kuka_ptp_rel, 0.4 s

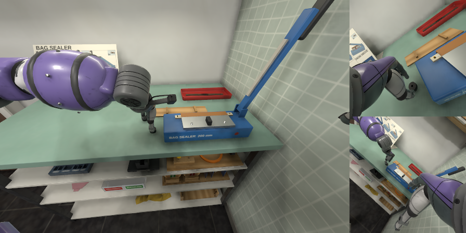R joints 64 145 13 132 -20 49 173, 338 -152 261, 0 0 -100, 80 60 -1, 96, tips 15 -12 123, 21 106 124, 4 106 125, -13 107 122. L joints 147 62 -107 132 61 -91 100, 496 238 41, 0 0 -100, -87 -50 0, 22, tips 15 -21 124, 15 -73 125, 6 -44 74, -10 -41 66. Torso joints 241. Base. Head 22 37. Camera 215 32 336, 74 30 -61, 37 -93 0

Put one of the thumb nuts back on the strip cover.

L: PTP_REL {A1 -2.84, A2 0.00, A3 -1.09, A4 0.32, A5 -3.37, A6 1.19, A7 1.57}
L: GRIP(13.0)
L: SET_thumb({thumb_x 0.2, thumb_y -8.2, thumb_z -1.0})
L: SET_index({index_x 0.2, index_y 7.3, index_z -0.9})
L: SET_ring({ring_x 0.0, ring_y 0.0, ring_z -1.1})
